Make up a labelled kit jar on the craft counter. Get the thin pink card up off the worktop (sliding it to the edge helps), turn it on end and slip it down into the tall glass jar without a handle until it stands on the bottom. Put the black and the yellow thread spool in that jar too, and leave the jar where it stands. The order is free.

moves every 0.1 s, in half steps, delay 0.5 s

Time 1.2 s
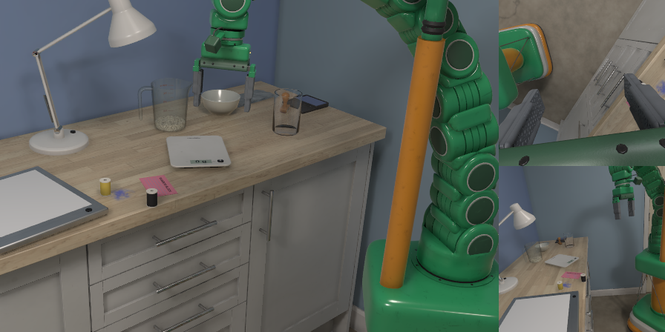C524 R492613583496599490401497511094e562543599

hold
R497504503500502500500
R493512510498508501494
R481528522495516504500
R470542533493524504496
R460552542491530507500
R455556548491532507495
R454556550492534508500
R456558550492536508495
R454560550490536509500
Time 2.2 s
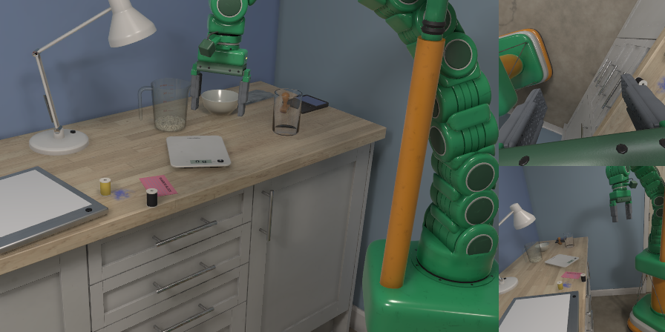C524 R489618587494599488402496519084e561545601

R454562550490534507495e480540545
R454562550491534507500e479542543
R454562550492536508495
R457562547492536508500
R457564547492536508496
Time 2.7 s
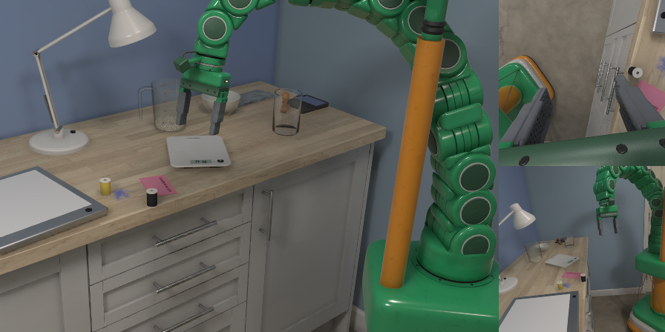C524 R477633599484597483413494549074e555552611

R459568545490534509500
R461570544490534509495
R463568544491534507500
R465564539493534506500
R472552533494528508500
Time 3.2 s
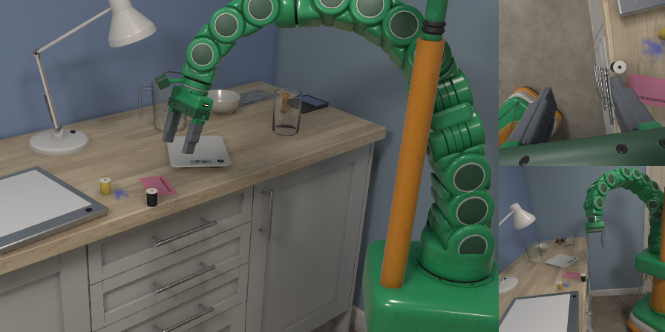C524 R464652614472594482436496577060e547565623

R483536521495518505500
R491520511499510502500
R497508503e499510504
Re504506505
hold
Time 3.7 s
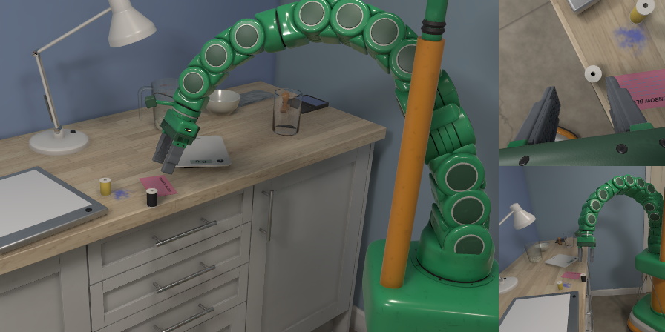C524 R456668624463591484459499591055e542574629

R500502500500500500496
R496508499
R491518498500500500494
R486536496
R479554493501500502495
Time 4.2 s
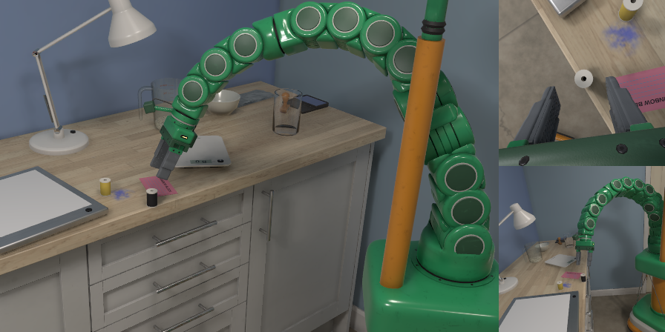C524 R454672626460590485465500594055e540578631

R479552493
R484536494
R491522496
hold
hold
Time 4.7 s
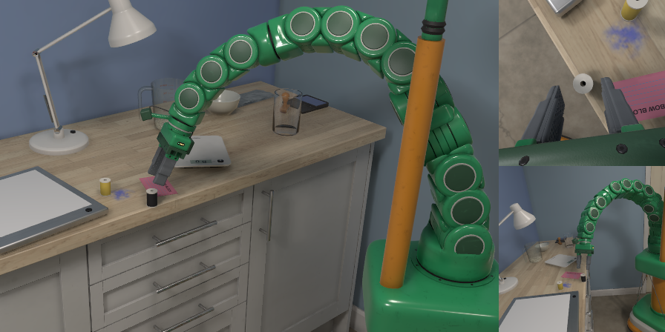C524 R451680625460590485465500594040e536583630

R500498500500500500494
hold
R500500500
R500500500500500500494
hold
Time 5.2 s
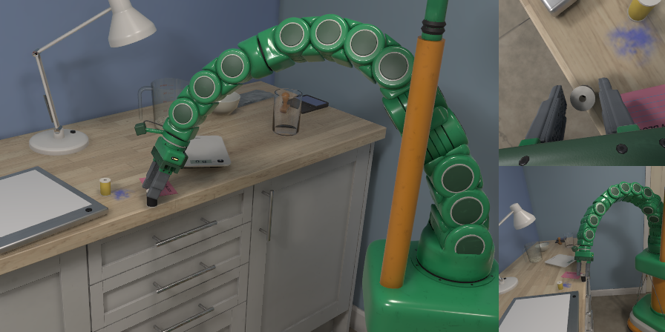C524 R449685624459590485465500594040e532587630

R500500500500500500494
hold
hold
hold
R500500500500500500494
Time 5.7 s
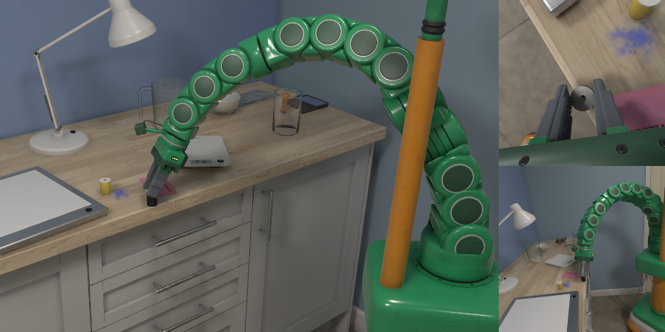C524 R449685624459590485465500594028e532587630

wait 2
R503486503
R504470505502502499500
R507444510504506501500
R511420516506510500500
R516406527506512500500
R524402539506512500500e542442494
R535418559506514498500
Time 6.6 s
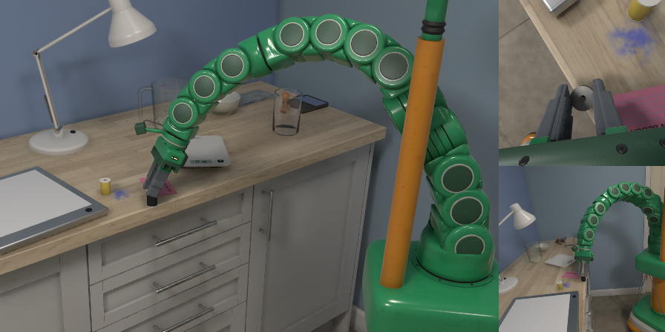C524 R449684625459590485465500594027e533586630

R547438576505514495500
R556458588504514493500
R560472593502512493500
R563484597502512493500
R563492598502512491500e539496551
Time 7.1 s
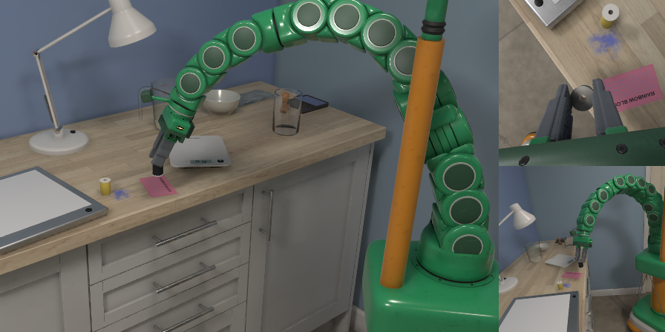C524 R452664631458590493473495596027e541572627

R561496597502510491500e535500550
R561496597502510491500e535500548
R563496597502512491500e534502547
R562496595502512493500
R560498595502512493500
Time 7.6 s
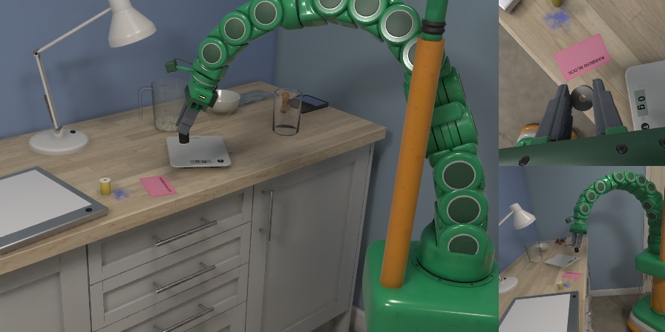C524 R469653656462593501486493599027e556565638

R563498597502510491500
R563498597502510491500
R563496597502512491500
R561494597502512493500
R562494595500510494500
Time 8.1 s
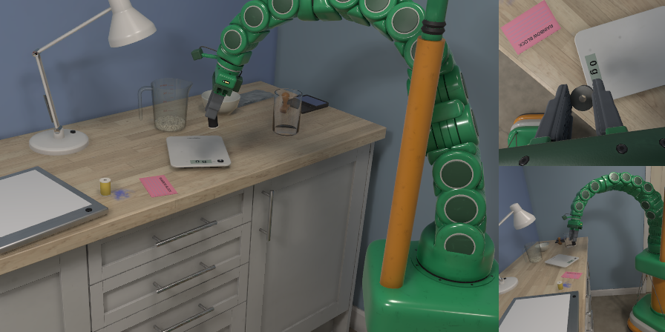C524 R484651679468595505494493600027e564565649

R562496595500510492500
R560494595502512491500
R565498596502512491500
R561496597502510493500e506526542
R562496595502510493500e499532542
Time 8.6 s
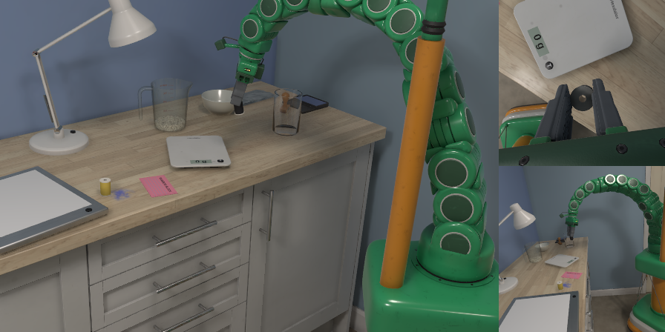C524 R502650707476597508505492600027e571567663

R562496595502512493500
R560498593502512491500
R559496591502510491500
R552498581502508493500
R545496572503508495500
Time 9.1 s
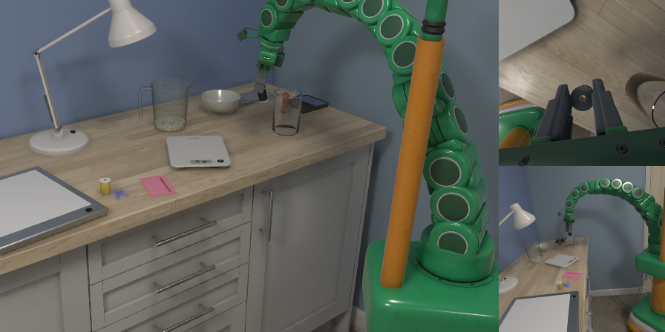C524 R519649732483598510514492599027e573572674

R535500557503506495500
R527500542503506495500e496522530
R517500524e506504521
R507498510e507498510
R503500503
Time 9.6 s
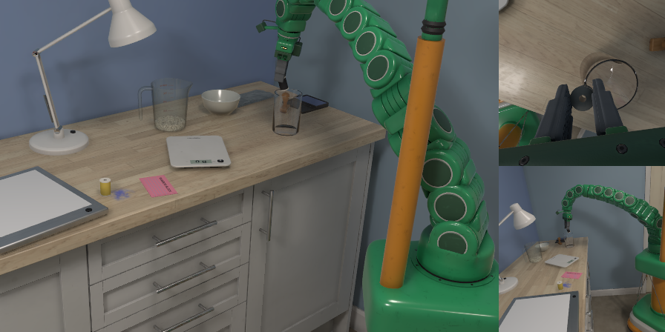C524 R533648754489599512522490597027e569581684

hold
hold
R501510498495500497500
R501524498490500494500e490520522
R501544496483500492500e490532538
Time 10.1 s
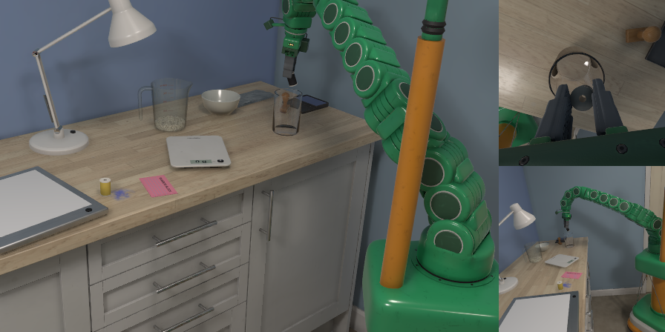C524 R539647764493599514525488596027e567586691

R503560495479500491500e491544548
R503570495484500494500e505530538
R502572499493500498500e513516523
R502574499e512514511
R502572499e508516506
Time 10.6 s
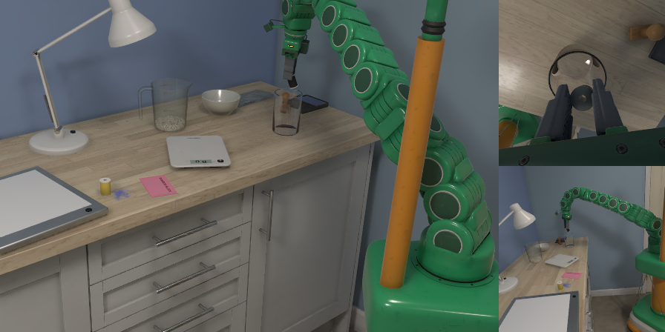C524 R540650763495599511525491596027e566587693

R502562499e505514505
R504550499e505512505
R506538498e505508503
R505526496500500500500e505506503
R502510499
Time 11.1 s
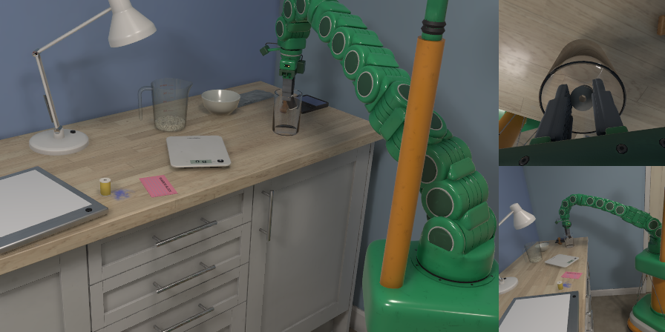C524 R540669763500600500525501597027e567595701

R500502500500500500510
R500500500500500500506
hold
hold
hold
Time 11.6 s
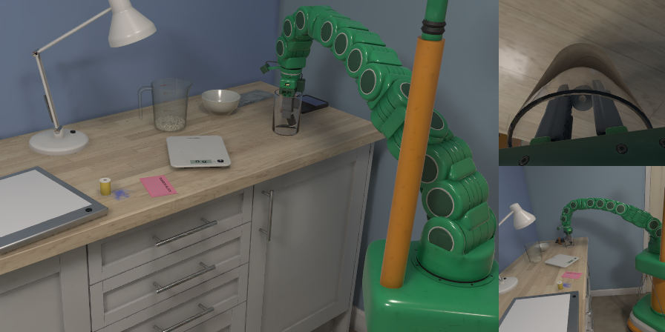C524 R541682762500600500525500597027e568598702

hold
R498486501
R494468502
R494440502
R497416503502502499500
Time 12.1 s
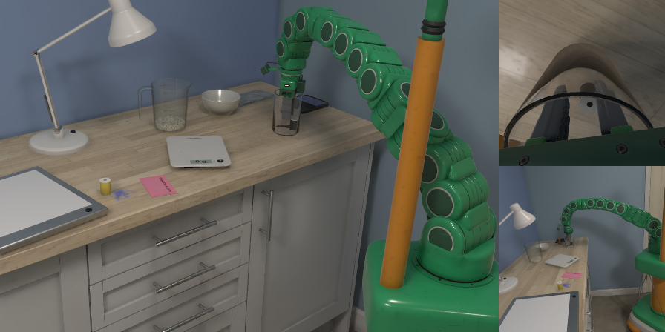C524 R541682762500600500525500597033e568598702

R500404500
R497398497500500500500
R478418475498494501500e495468489
R453448453497490503503
R435480433498486507500
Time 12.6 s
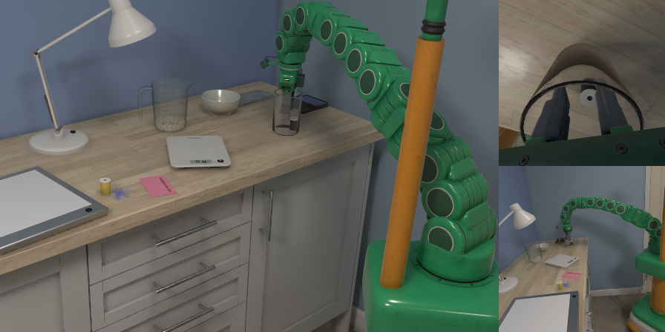C524 R540675763499600500525500597033e567596701

R426498423498484509500
R423508418496484509500
R421508419498482509503
R420512417498482509500
R421510419497484511500
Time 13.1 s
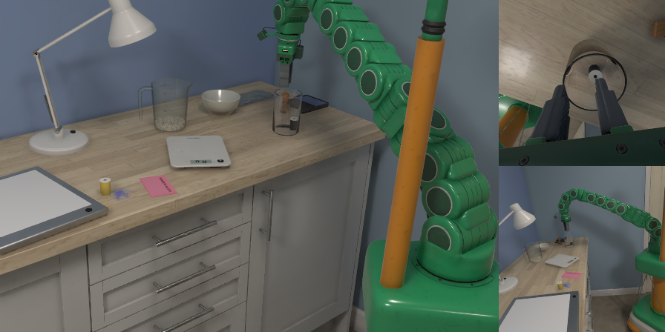C524 R533653756498600500521501598036e565585694

R422508416496484509500
R421506419498482509503
R421510419498482509500
R420510417497484511500
R421510419497484511500
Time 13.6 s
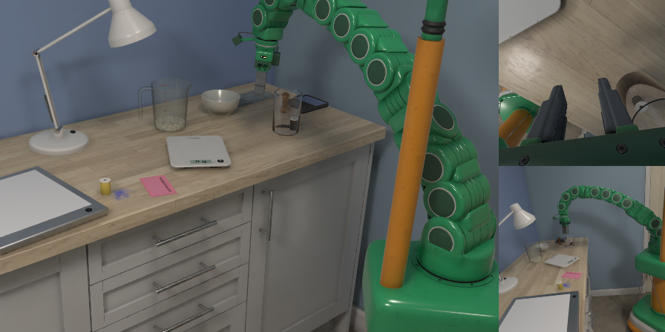C524 R514655736491600498507503600039e560578683

R421510419496482509503
R422510416496482509500
R423510418498484509500
R423510418499484511500
R421508419497482511503
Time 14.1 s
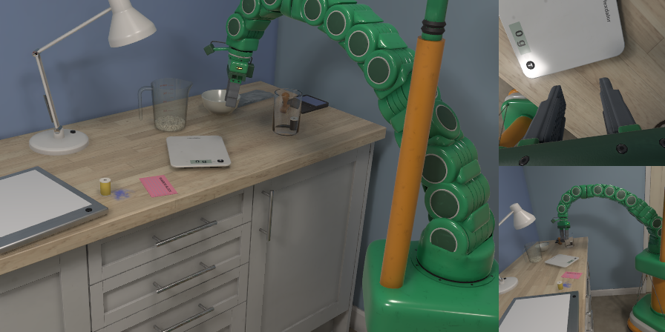C524 R490657712482598494489505599042e549576669

R421508419497482511500
R421510419498484509500
R420510417498484509500
R420512415496482509503
R423512420497482511500
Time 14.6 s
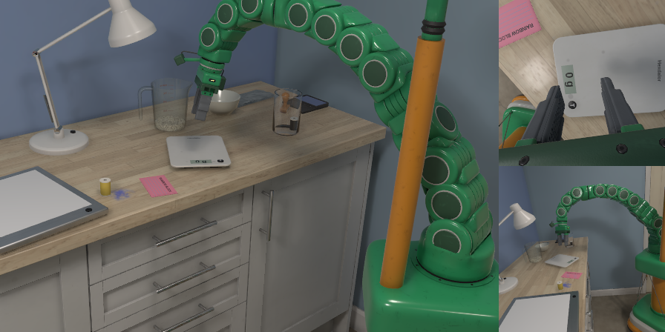C524 R471660691476597489475505597045e540577660

R423514418499484511500
R423516418499484511500
R423522420497482511503
R427530427497484511500
R436534435498486509500
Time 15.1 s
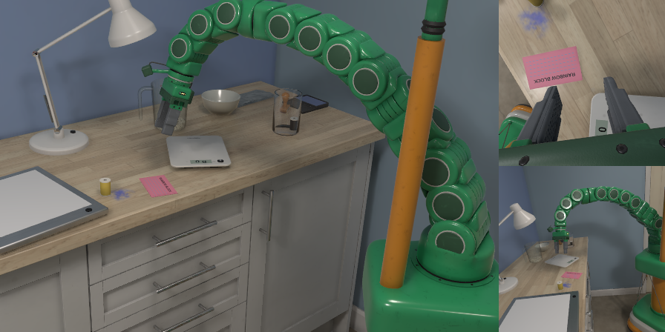C524 R447663667471594482457504590051e525584647

R454528455500490506500
R471520473500494506500
R486508487499496504500
hold
hold
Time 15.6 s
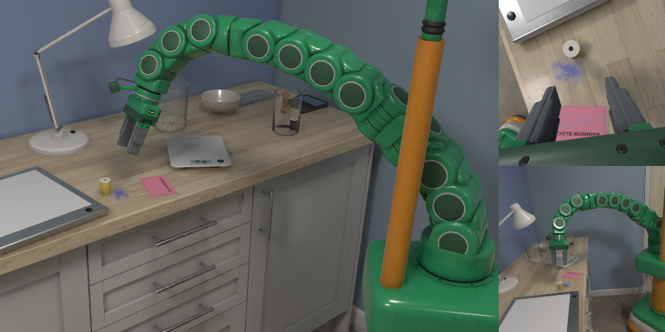C524 R429669647466591476445502583054e514592640

hold
hold
R497510497500500500497
R492524494500500500494
R485540490500500500494
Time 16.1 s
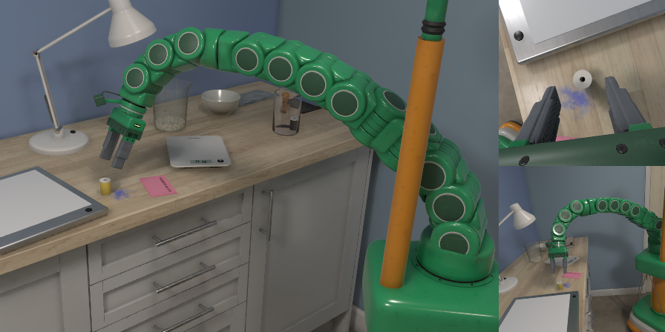C524 R422673640465590473440500580054e509598637

R482550486501500502494
R484544488501500502496
R488530493
R495516495
hold
hold
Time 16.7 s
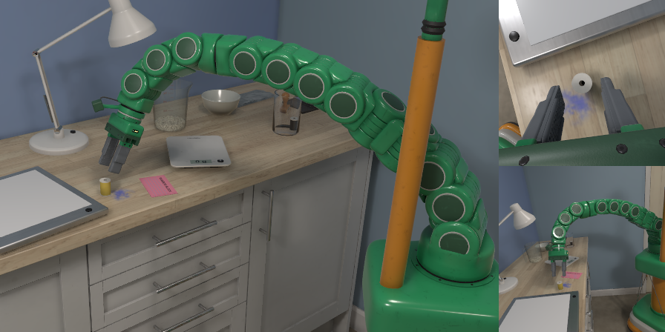C524 R420680638465590473440500580042e506603636

R500500500500500500494
hold
R500500500500500500494
hold
R500498500500500500494
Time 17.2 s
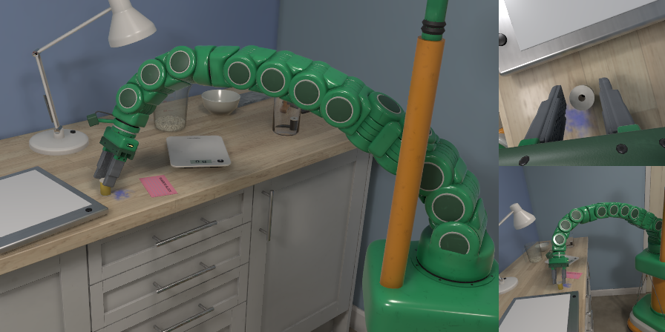C524 R418685637464589474440499580041e505605636

hold
hold
hold
R500500500500500500494
hold
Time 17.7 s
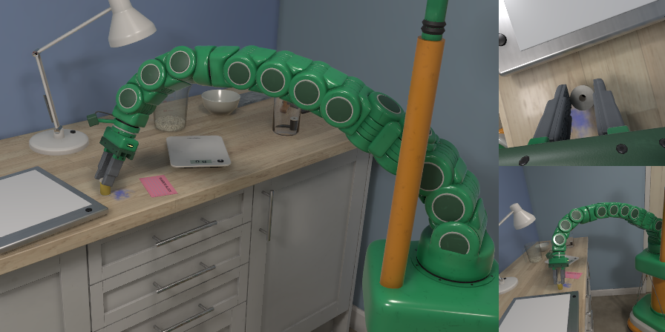C524 R418685637464589474440499580028e505605636

hold
R505488503502500501500
R511472503505496503500
R521446507512492505500
R528426511518490505500
R536410517523488506500
R542408523524484506500
R553416539523480506500
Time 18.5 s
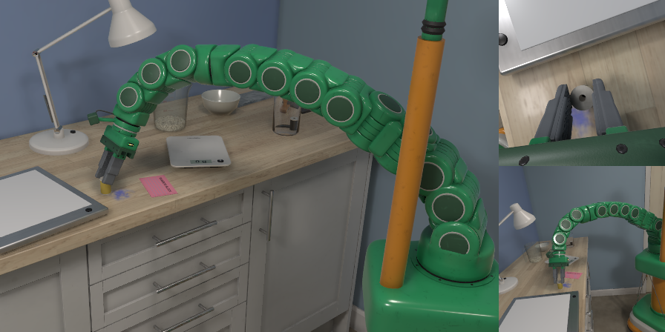C524 R418684637463589475440498580027e505605635

R565438554519480501500
R573452567516480498500
R573466573515478496500
R574480579513478494500
R576490578510480493500
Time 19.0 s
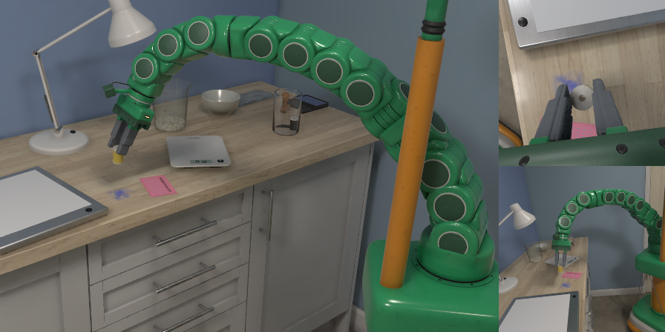C524 R429661643460591487430479568027e519583630

R579496581510480491500
R577496582510480491500
R575496583508480492500
R575498583508482492500
R577498580510482491500
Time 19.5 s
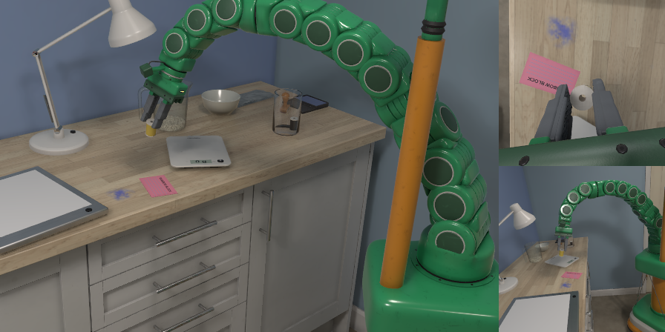C524 R447653660464593492419473552027e530574636

R577496580510480491500
R575496583508480492500
R576496585508480492500
R575496583510480491500
R577496582510480493500
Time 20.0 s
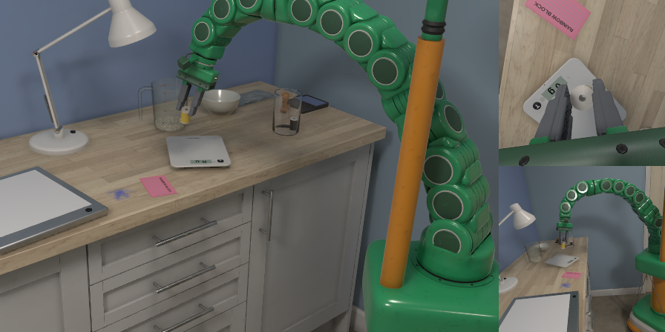C524 R468652682471596494409475534027e541570648

R575496581510480493500
R575496581509482493500
R576496585510482491500
R575494583510480491500
R575494581510480491500
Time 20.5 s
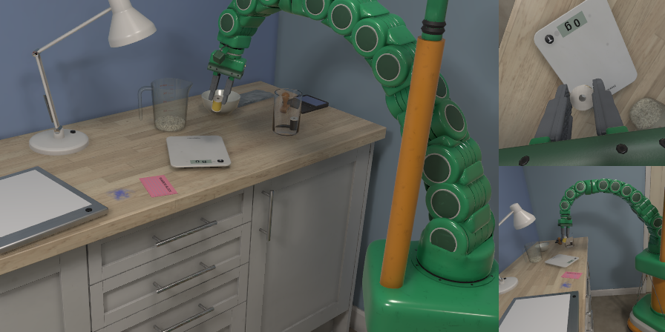C524 R488650704479598498403479514027e551569660

R577496582510480493500
R575496581509480493500
R573494581509482493500
R573492583510482493500
R572494579510480493500
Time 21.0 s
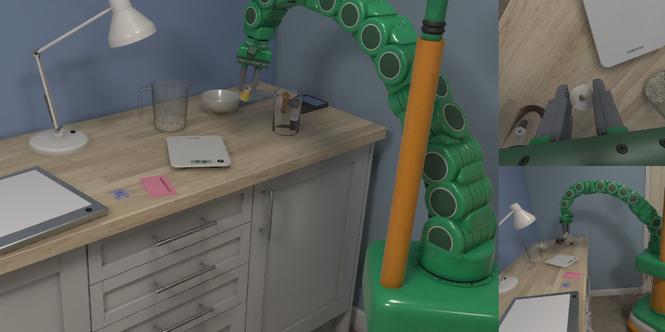C524 R509649726485599503401485494027e561570671

R569498574509482493500
R563498567509484493500e521522531
R543496548507488496500
R530498531505492496500
R515498515
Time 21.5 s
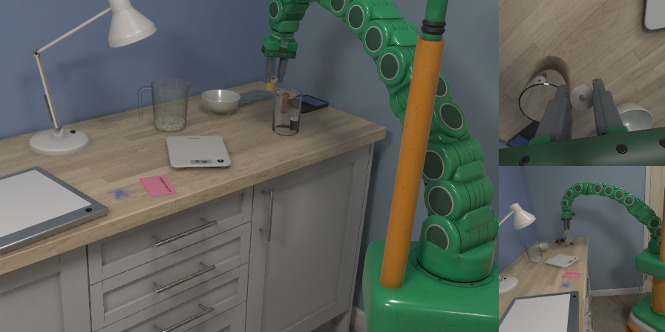C524 R531647750490599509404493474027e571573685

hold
R498498501
hold
hold
hold
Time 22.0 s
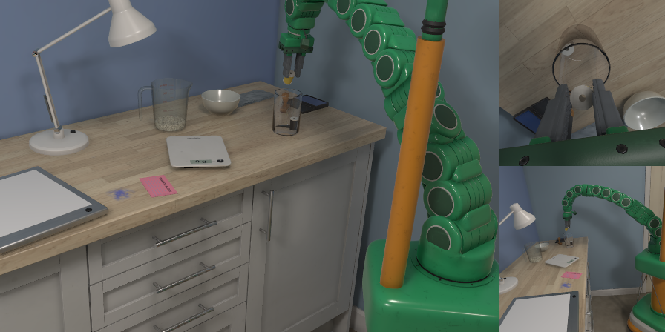C524 R541647762493599513407498464027e575577691

hold
R499498498
hold
R500498500
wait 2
R498510501497500497500
R498524501492502494500
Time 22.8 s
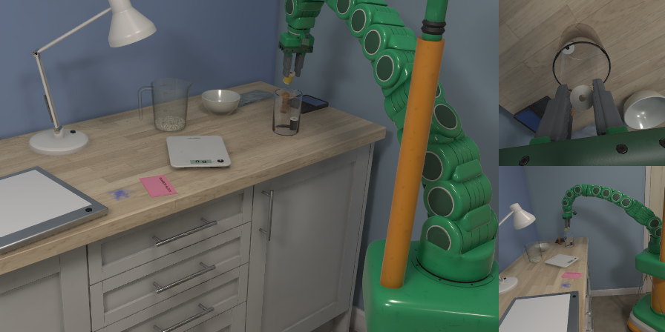C524 R541647762493599513407498465027e575577691

R497544503485504492500
R497562503480504489500e471568552
R497574503483502492500
R500578500491500496500
R502576499
R501572502
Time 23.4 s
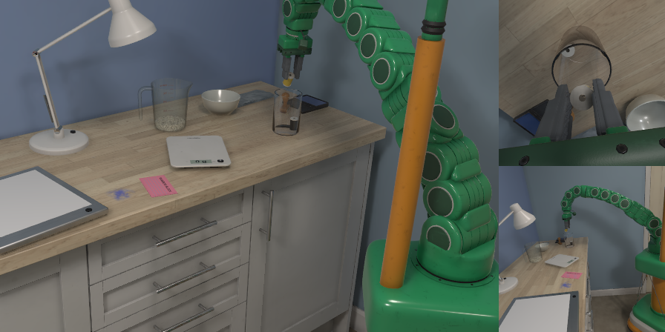C524 R541650762495599510406499465027e573579693

R501562502
R499556502
R499540504
R498526507
R499512504
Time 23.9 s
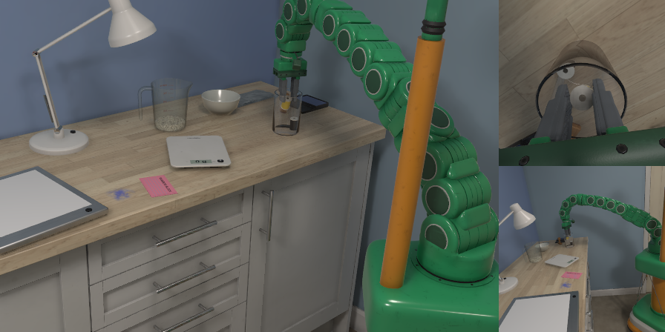C524 R540670762501600500406501467027e569592702

R500504500500500500510
R499500498500500500506
hold
hold
hold
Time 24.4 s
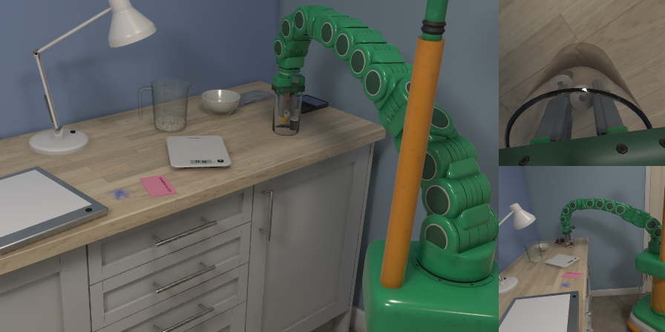C524 R540682764500600500406500467027e568598704

hold
R501486498
R503470495
R503444495
R503422495
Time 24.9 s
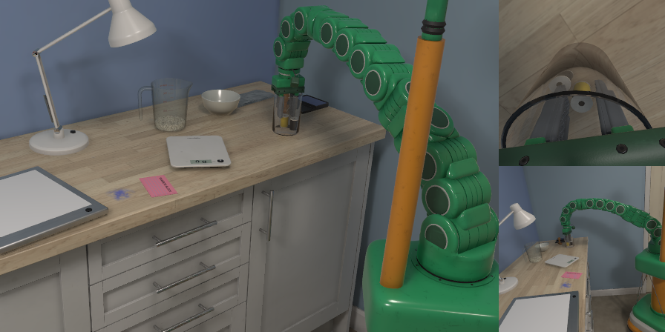C524 R540682763500600500406500467033e568598704

R501404498
R498400494498502501500
R483418478499506502500
R467442457501512504500
R453472438502516506500
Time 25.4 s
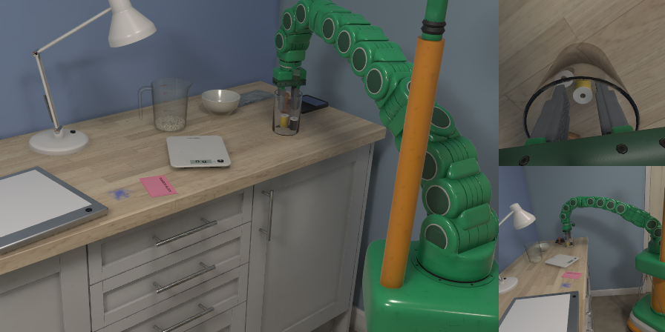C524 R540671762500600500406500467033e569593702

R447500430500518508500
R443508425503520510500
R439512417503522510500
R439510416503524510500
R436512414501524510500
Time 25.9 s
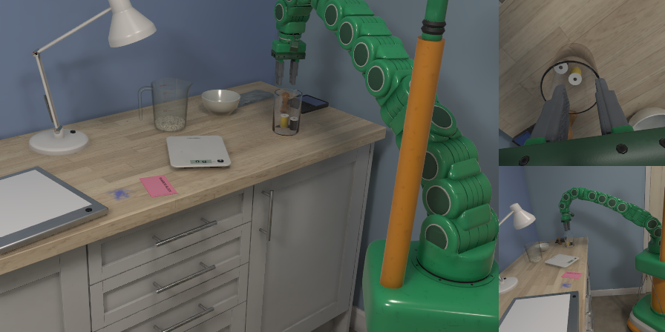C524 R534653754497600501403498474033e568582694

R437510416501524510500
R434510413501524510500
R436512412503522510500
R437508416503522512500
R436510414501524510500e476488436
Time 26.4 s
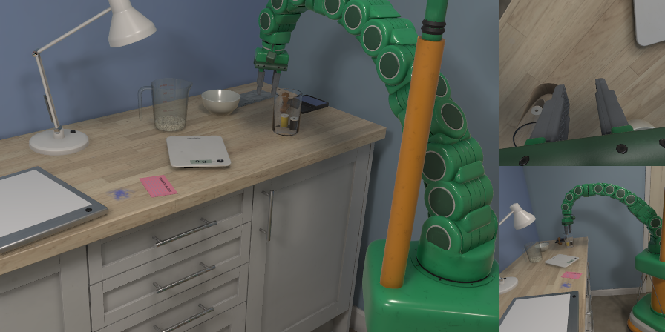C524 R518656732489599505401490495033e565572676

R434512415501524510500e471492435
R433510411503522510500e464494423
R437508416503524512503e463496419
R436510414501524512500
R437512416501524510500
